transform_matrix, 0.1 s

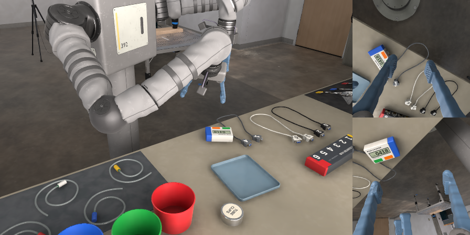R 424 -23 192, -33 42 -84, -88 -45 11, 124. L 404 153 227, -7 4 -100, 7 100 4, 58. Camera 826 -817 596, -47 74 -49, 84 54 0
right matrix: 0.335 -0.883 -0.327 0.424 -0.784 -0.454 0.423 -0.023 -0.523 0.115 -0.845 0.192; gripper: 0.124
left matrix: -0.995 0.071 -0.073 0.404 0.068 0.997 0.043 0.153 0.076 0.038 -0.996 0.227; gripper: 0.058

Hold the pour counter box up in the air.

right matrix: 0.428 -0.873 -0.236 0.454 -0.803 -0.487 0.343 0.009 -0.415 0.043 -0.909 0.123
left matrix: -0.993 0.097 -0.072 0.406 0.094 0.995 0.045 0.151 0.076 0.038 -0.996 0.221
